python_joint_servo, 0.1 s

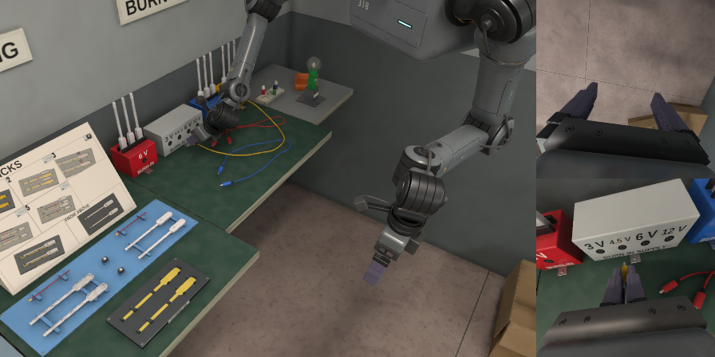R joints 15 55 -70 86 5 -70 -53, 379 -490 857, 32 -64 -70, -90 -44 0, 11. L joints -27 -8 10 129 37 -100 68, 260 299 987, 9 -13 -99, -89 -46 -2, 94. Torso joints 630. Base. Camera 778 722 1719, -38 -67 -63, -88 48 2
right.servo_j([0.264, 0.953, -1.214, 1.505, 0.079, -1.224, -0.933])
right.gripper.move(0.011)
left.servo_j([-0.470, -0.142, 0.172, 2.255, 0.646, -1.739, 1.188])
left.gripper.move(0.094)
torso.move(0.630)
base.move(0.000, 0.000, 0.000)

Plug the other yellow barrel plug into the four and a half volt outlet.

right.servo_j([0.265, 0.952, -1.201, 1.480, 0.066, -1.199, -0.935])
right.gripper.move(0.000)
left.servo_j([-0.470, -0.142, 0.171, 2.255, 0.646, -1.739, 1.189])
